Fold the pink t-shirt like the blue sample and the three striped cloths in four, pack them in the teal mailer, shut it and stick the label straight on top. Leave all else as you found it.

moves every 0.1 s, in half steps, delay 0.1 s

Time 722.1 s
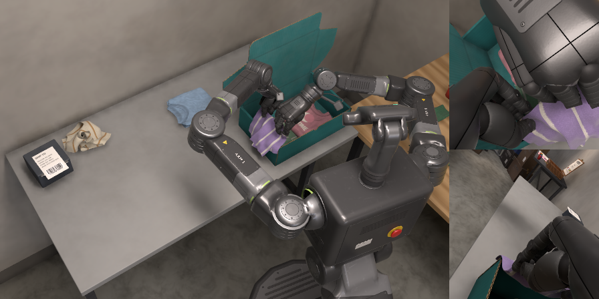C553 R560852531479597485421474444000t511548621i521543623m503555628r487547622l473549610e664818547 L545852552479597485421474444000t514465624i521451625m503452625r487453622l472451609e494793482

hold
hold
hold
hold
R500500500499500502500 L500500500499500502500
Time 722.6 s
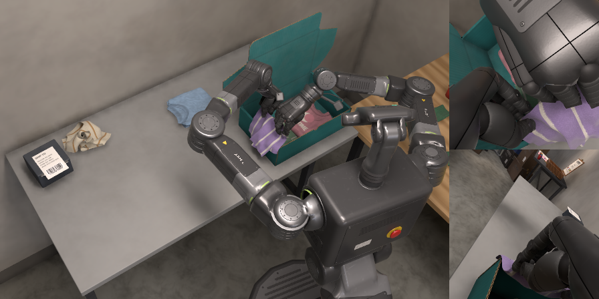C553 R561853532479597485421474444000t511548621i521543623m503555628r487547622l473549610e664818547 L546852552479597485421474444000t514465624i521451625m503452625r487453622l472451609e495794483

R501502503498500504500 L501502503498500504500
R503506510495500507500 L503506508495500507500
R505510513494500509500 L504510512493500508500
R506516517491500511500 L506516517491500511500
R506522522490500513500 L506520522490500513500
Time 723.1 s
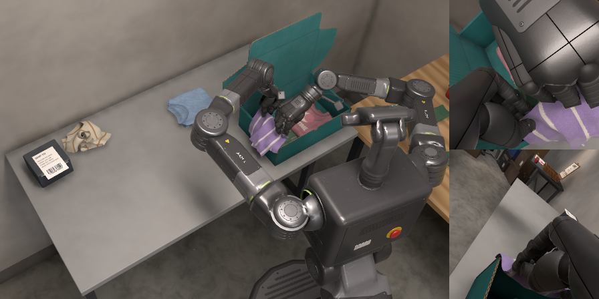C553 R561854534474595482423469445000t511548621i521543623m503555628r487547622l473549610e666823546 L546854554475595481423469445000t514465624i521451625m503452625r487453622l472451609e500794487

R508524523489500515500 L508524523492500514500
R508526523490500513500 L508526523492500514500
R507526520491500511500 L509528521493500512500
R508528518494500509500 L510526519494500510500
R508528518494500509500 L508528516494502509500
